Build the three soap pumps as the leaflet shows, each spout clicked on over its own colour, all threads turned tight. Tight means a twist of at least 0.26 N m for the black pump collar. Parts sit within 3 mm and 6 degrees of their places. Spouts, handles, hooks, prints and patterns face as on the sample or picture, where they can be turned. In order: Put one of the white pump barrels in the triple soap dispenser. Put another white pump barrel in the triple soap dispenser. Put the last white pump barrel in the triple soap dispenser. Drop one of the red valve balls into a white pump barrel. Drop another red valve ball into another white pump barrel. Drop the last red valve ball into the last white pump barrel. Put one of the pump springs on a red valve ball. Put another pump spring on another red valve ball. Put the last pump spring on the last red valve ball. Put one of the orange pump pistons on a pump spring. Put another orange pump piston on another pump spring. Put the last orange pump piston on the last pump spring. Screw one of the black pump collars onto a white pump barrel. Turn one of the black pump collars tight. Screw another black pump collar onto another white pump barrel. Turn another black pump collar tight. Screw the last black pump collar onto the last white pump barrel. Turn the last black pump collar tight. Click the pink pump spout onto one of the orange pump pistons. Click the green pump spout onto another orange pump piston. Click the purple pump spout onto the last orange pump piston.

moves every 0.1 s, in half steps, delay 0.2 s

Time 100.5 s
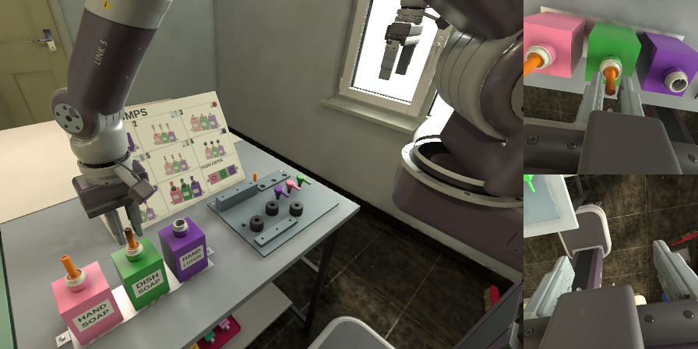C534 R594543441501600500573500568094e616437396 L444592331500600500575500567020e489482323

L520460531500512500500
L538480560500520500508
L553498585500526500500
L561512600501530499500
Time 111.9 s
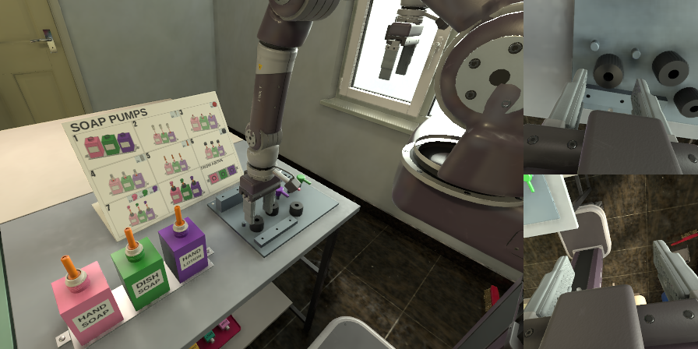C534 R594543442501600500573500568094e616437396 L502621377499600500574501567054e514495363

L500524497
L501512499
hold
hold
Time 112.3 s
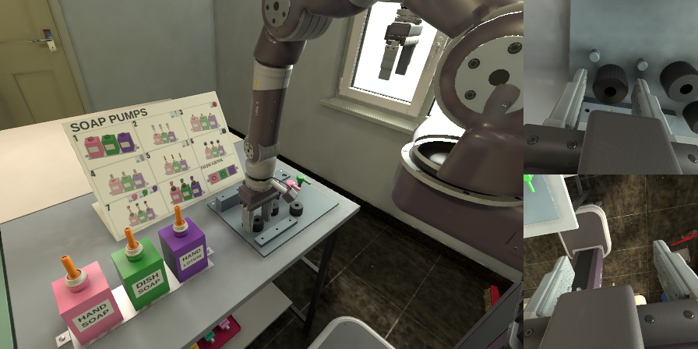C534 R594543442501600500573500568094e616437396 L502628377500600500574501567054e512502364

hold
L501500499501500499481
hold
L500498497500500500500
hold
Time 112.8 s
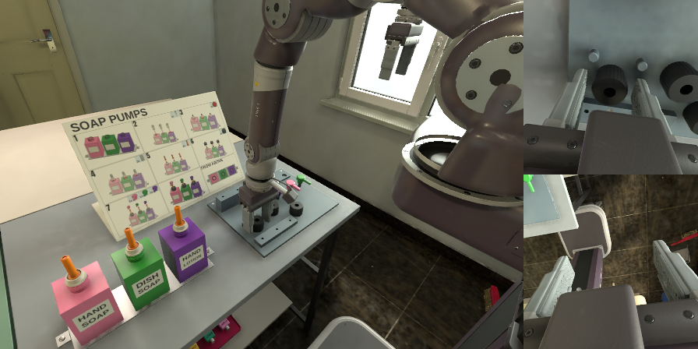C534 R594543442501600500573500568094e616437396 L502628377500600500574500567052e512502364

L500498500
hold
hold
hold
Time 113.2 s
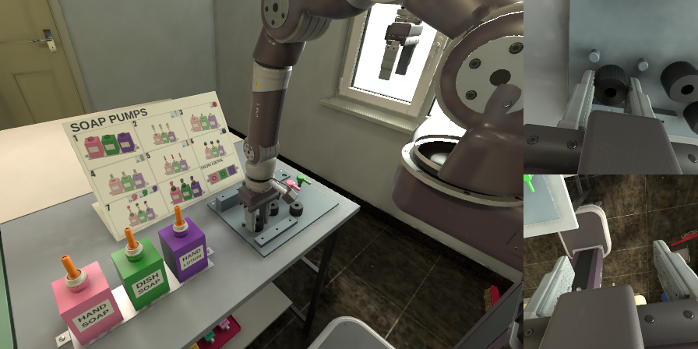C534 R594543442501600500573500568094e616437396 L502628377500600500574500567037e512502364

L500466497500488500500
L498432496500470500500
L494410492500442500500
L485398484500416500500
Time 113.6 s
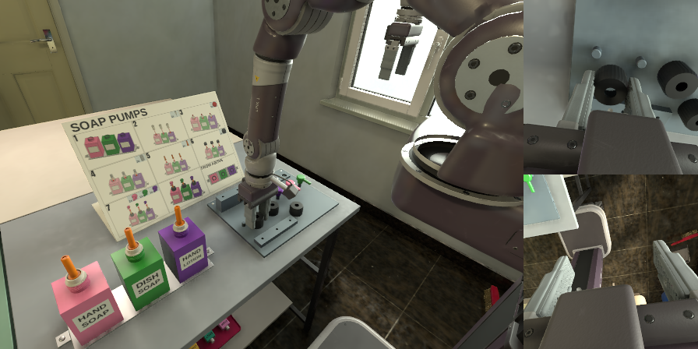C534 R594543442501600500573500568094e616437396 L501621377500600500567500574037e513495363

L473396473500404500500
L460402464500402500500
L446414455499402499500
L437426444499400499500
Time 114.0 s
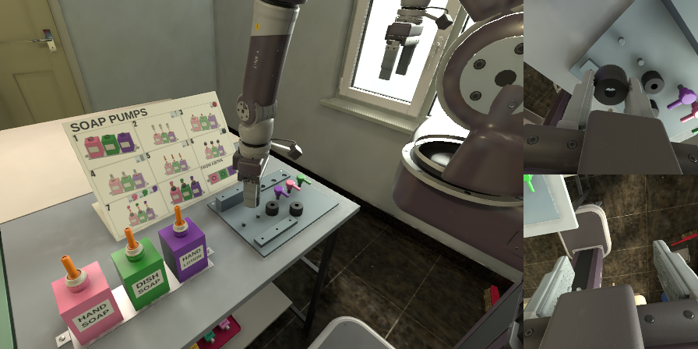C534 R594543442501600500573500568094e616437397 L496599372499600501505499600037e513476353

L430438438499400499500
L425448434500400500500
L419458431500402500500
L416468429497402500500
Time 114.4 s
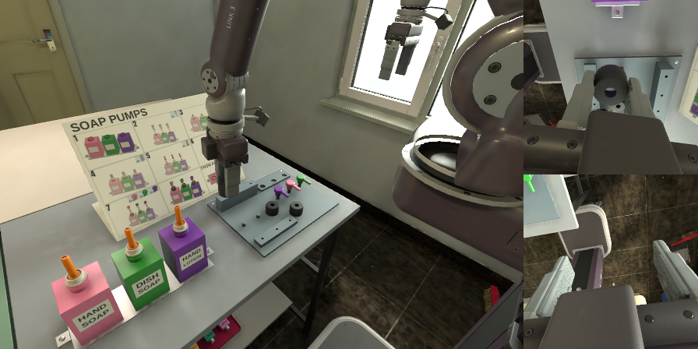C534 R594543442501600500573500568094e616437397 L480585359500600501435500576037e509467340

L415476427497402500500
L415482427499400501500
L415488427499400501500
L415494427499402501500
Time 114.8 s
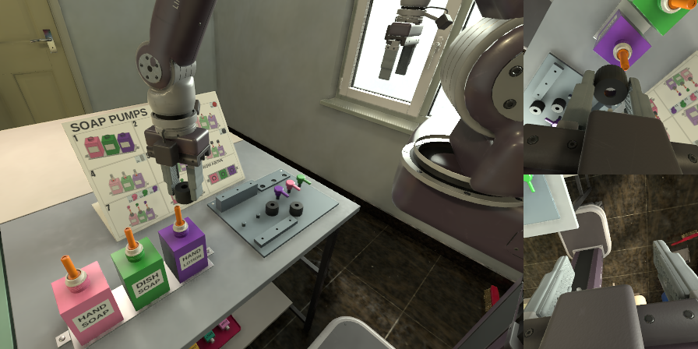C534 R594543442501600500573500568094e616437397 L461580344501600500401501512037e501467330

L415498424499402501500
L415502424499400501500
L415508427499400501500
L418512430497404503500
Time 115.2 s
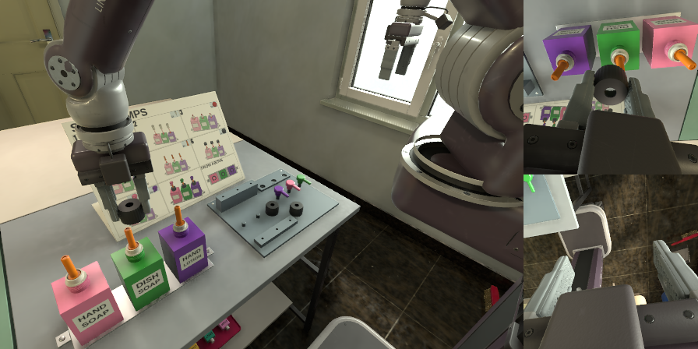C534 R594543441501600500573500568094e616437396 L444579331501600501414501449037e494472322

L433514440497420503500
L452514458500440503500
L475508477500466503500
L494500492499488501500
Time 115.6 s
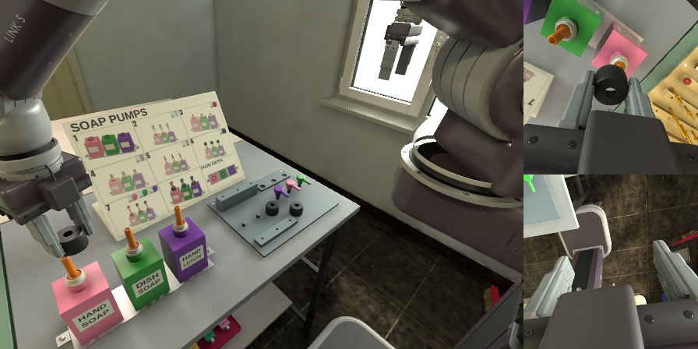C534 R593543441501600500573500568094e616437396 L428583317501600500463501407037e485484314

hold
hold
hold
hold
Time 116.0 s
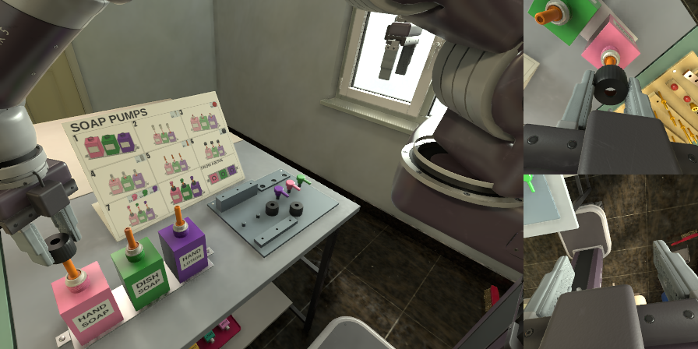C534 R594543441501600500573500568094e616437396 L426583316501600500472500404037e484488313

L500516500
L501532501
L501534501
L501528501
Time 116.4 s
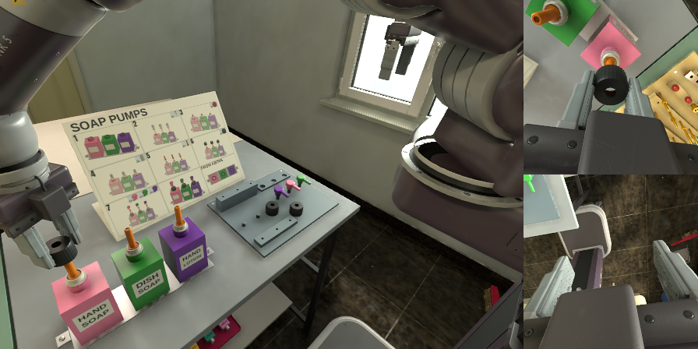C534 R594543441501600500573500568094e616437396 L425587316501600500472500404037e483491313

L503522500
L503520500
L504528498
L506536500
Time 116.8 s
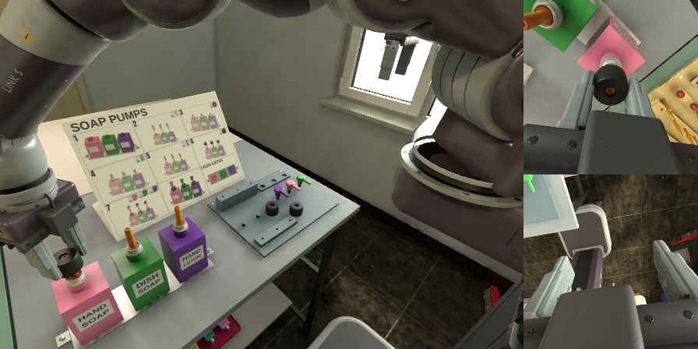C534 R594543441501600500573500568094e616437396 L425593316501600500472500404037e482494313

L503532500
L503522500
L503510500
L501502501500500503500
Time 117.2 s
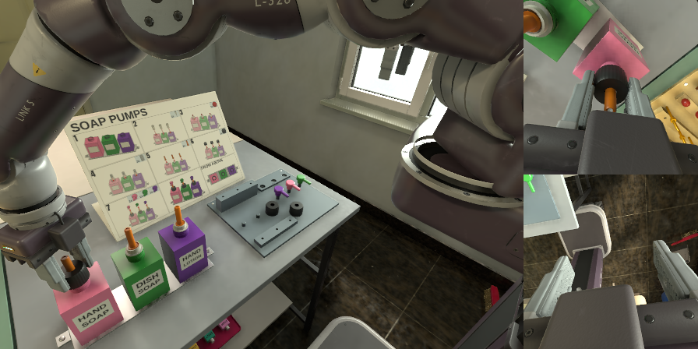C534 R594543441501600500573500568094e616437396 L426601316501600500472500404037e481501313

hold
hold
L501500501500516500500
L501500501500536500500
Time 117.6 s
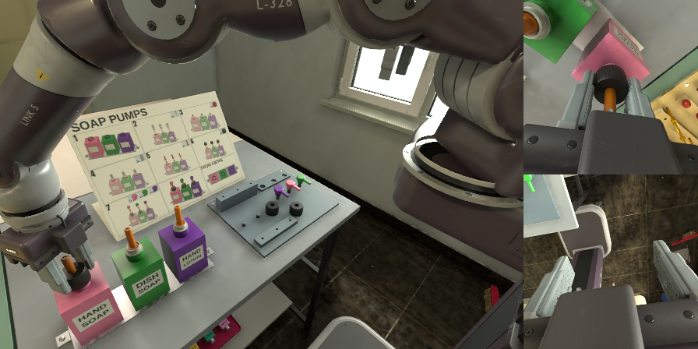C534 R594543441501600500573500568094e616437397 L426601316500600500472500404037e481501313

L501500501500566500500
L500502500500594500500
L500502500500604500500
L500502500500606500500
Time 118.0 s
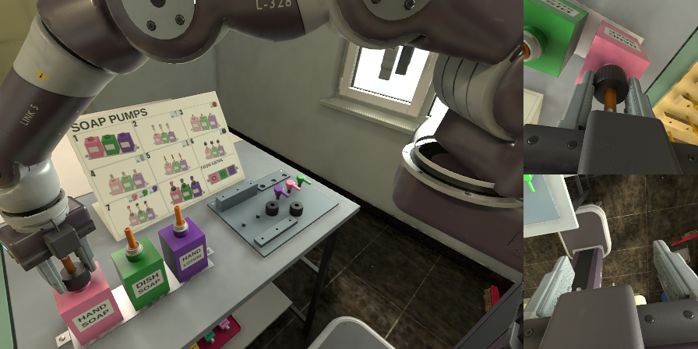C534 R594543441501600500573500568094e616437397 L426601316500600500431500428037e481501313

L500502500500608500500
L499502499500608500500
L499500499500608500500
L499500499499606501500
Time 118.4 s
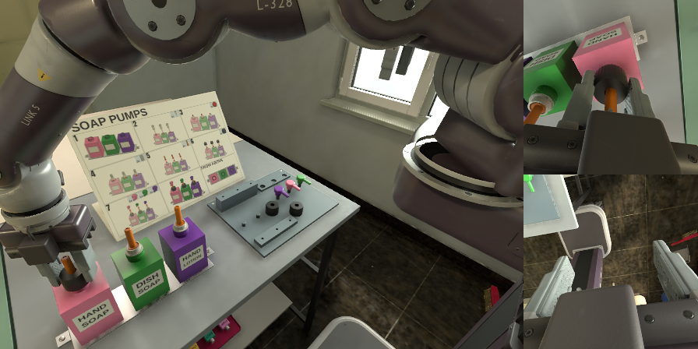C534 R594543441501600500573500568094e616437397 L426601316500600500401500490037e481501313

L499500499499606501500
L496500499500608500500
L496500499500608500500
L496500499499606501500
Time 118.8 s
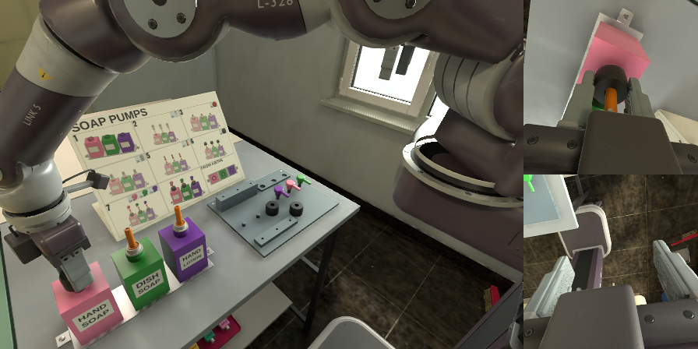C534 R594543441501600500573500568094e616437397 L426601316500600500431500572037e481501313

L496500499499606501500
L494500500500608500500
L494500500500608500500
L496500502499606501500
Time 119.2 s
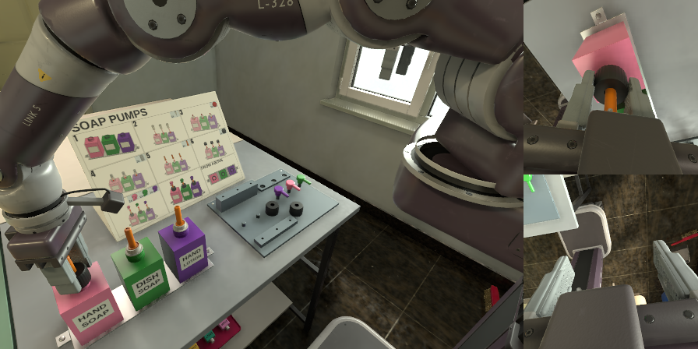C534 R594543441501600500573500568094e616437397 L427601316500600500495500600037e481501313

L496500502499606501500
L496500502500608500500
L496500502500608500500
L497500503500606503500
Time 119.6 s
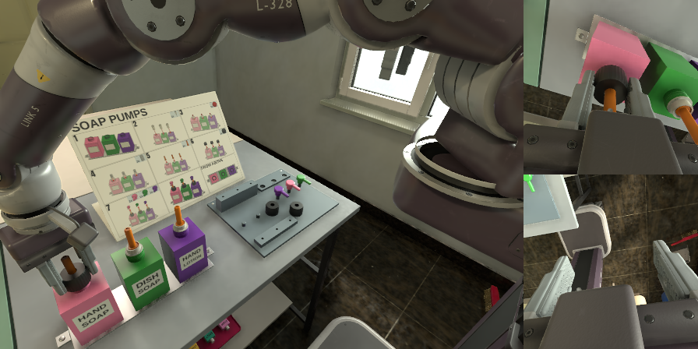C534 R594543441501600500573500568094e616437397 L426601315501600500576499565037e481501313

L497500503500606503500
L497500503500608500500
L497500503500608500500
L497500503500606500500
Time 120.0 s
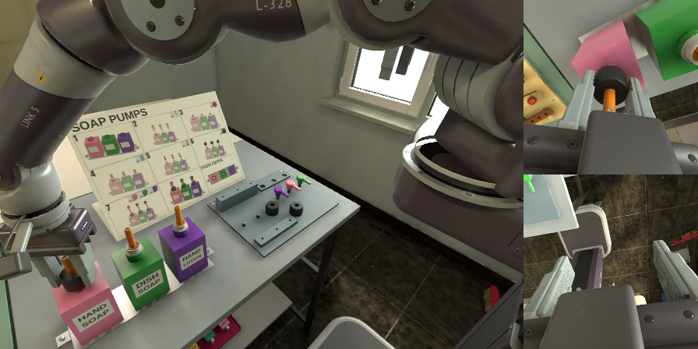C534 R594543441501600500573500568094e616437397 L426601315501600500599499490037e481501313

L499500504500606500500
L499500504501608501500
L500500503501608501500
L500500503500600500500
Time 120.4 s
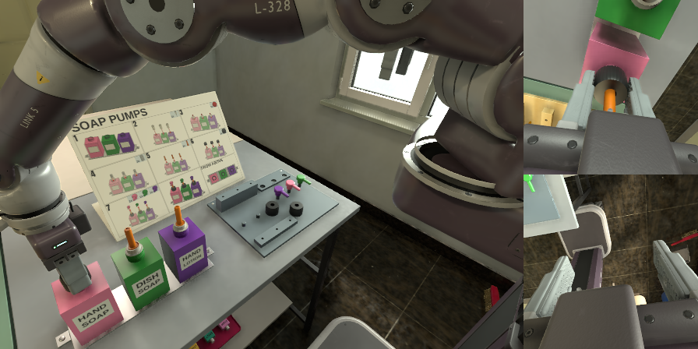C534 R594543441501600500573500568094e616437397 L426601316500600500569499428037e480501313

L500500503500562500500
hold
L500498503501504501500
hold
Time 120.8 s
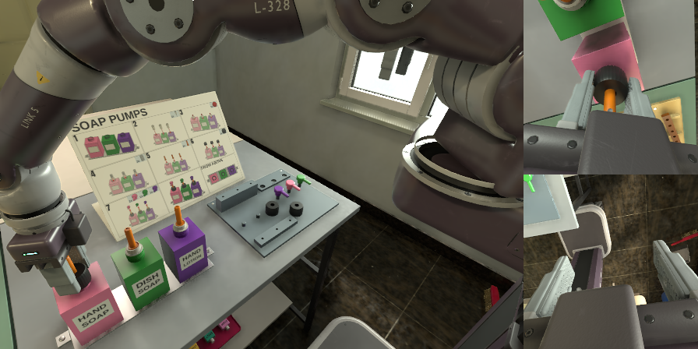C534 R594543441501600500573500568094e616437397 L426602316500600500518500402037e481501313

hold
L501498501500500500500
hold
hold
hold
L503498500
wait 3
L503498500500492500508
